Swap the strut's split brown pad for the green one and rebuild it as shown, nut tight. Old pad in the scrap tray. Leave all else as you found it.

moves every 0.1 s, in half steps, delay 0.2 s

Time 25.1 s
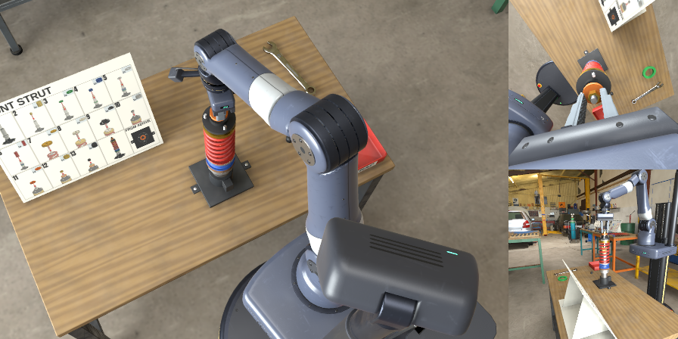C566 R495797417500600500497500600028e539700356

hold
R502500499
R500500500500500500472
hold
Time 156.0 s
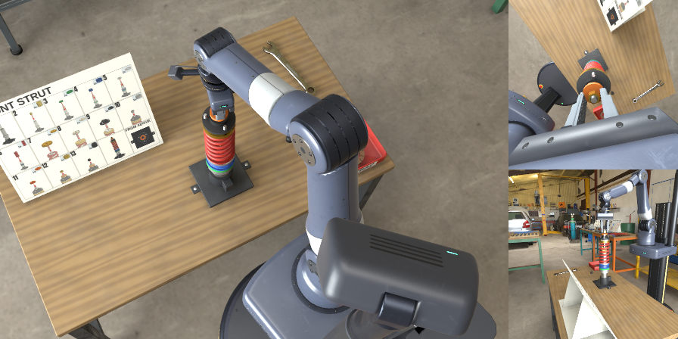C566 R495796417500600500458500591028e539700356

R502500499500384500500
R502498499500384500500
R502498499500386500500
R502500499502384499500
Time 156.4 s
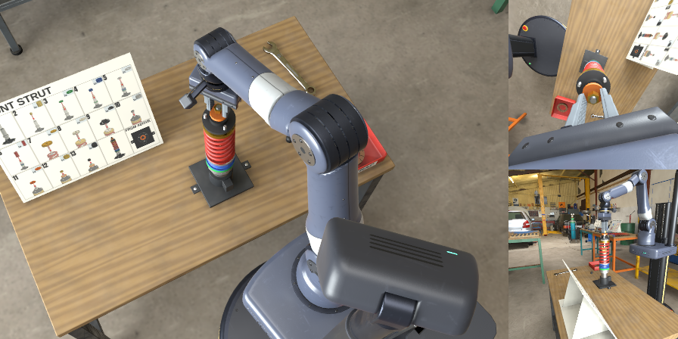C566 R495796418500600500403500525028e539700356

R502500499502384499500
R500498500499384498500
R500498500499384498500
R502500499500384500500
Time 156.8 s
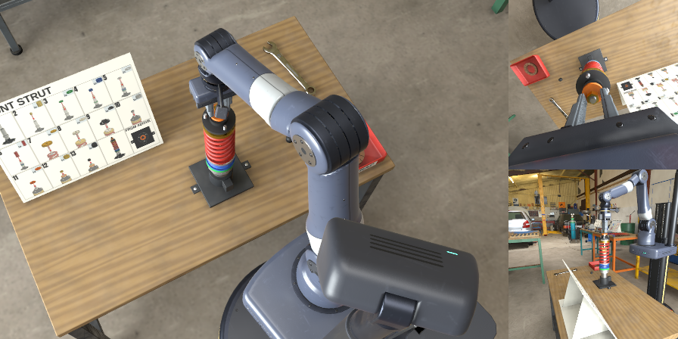C566 R495796418500600500418500442028e539700356

R502500499500384500500
R502500499500384500500
R502500499499384498500
R502498499501384498500
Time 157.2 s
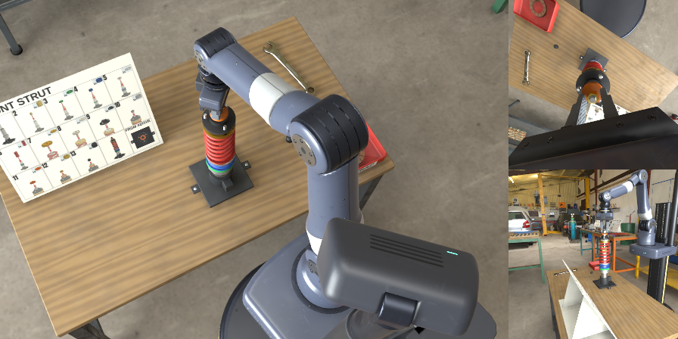C566 R495796418500600500492500400028e539700356

R500498500502382499500
R502500499500386500500
R502500499500386500500
R502500499500384500500
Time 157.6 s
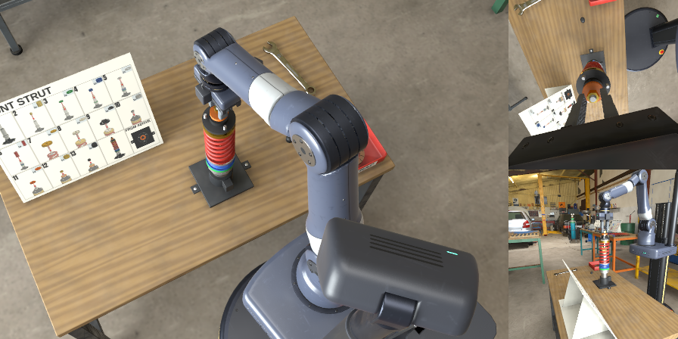C566 R495796418500600500572500430028e539700356

R502498499500386500500
R502498499499394498500
R500500500500432500500
R500500500500476500500
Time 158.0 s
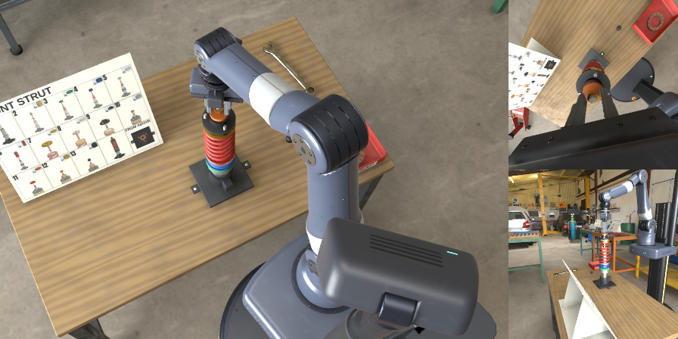C566 R495796418500600500600500507028e539700356

hold
hold
R501500498500500500472
hold
R502498499
